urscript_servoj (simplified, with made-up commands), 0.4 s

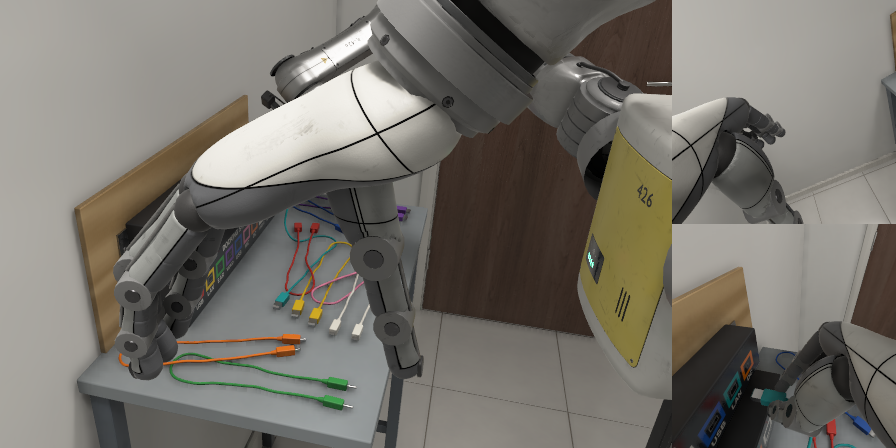R joints 99 75 -103 108 -121 92 -13, 624 -423 147, 56 -12 -82, -19 -98 1, 4, tips 16 36 134, 18 63 136, 7 49 67, -11 47 60. L joints 100 109 -66 109 -77 82 -154, 463 403 396, 0 0 -100, -100 0 0, 104, tips 9 10 133, 25 -112 135, 6 -113 135, -11 -113 131. Torso joints 674. Base. Camera 423 642 585, 6 -89 -46, -100 -9 4
right: servoj([1.7193, 1.3056, -1.7961, 1.8790, -2.1130, 1.6089, -0.2268])
right: rq_move(245)
right: set_thumb([0.016, 0.036, 0.134])
right: set_index([0.018, 0.063, 0.136])
right: set_middle([0.007, 0.049, 0.067])
right: set_ring([-0.011, 0.047, 0.060])
left: servoj([1.7517, 1.9053, -1.1530, 1.8984, -1.3495, 1.4323, -2.6852])
left: rq_move(0)
left: set_thumb([0.009, 0.010, 0.133])
left: set_index([0.025, -0.112, 0.135])
left: set_middle([0.006, -0.113, 0.135])
left: set_ring([-0.011, -0.113, 0.131])
set_torso([0.674])
set_base([0.000, 0.000, 0.0000])

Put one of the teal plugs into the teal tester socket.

right: servoj([1.7103, 1.2872, -1.7933, 1.8321, -2.1197, 1.5956, -0.2409])
right: rq_move(255)
right: set_thumb([0.018, 0.046, 0.131])
right: set_index([0.019, 0.050, 0.131])
right: set_ring([-0.011, 0.046, 0.060])
set_base([0.000, 0.000, -0.0004])
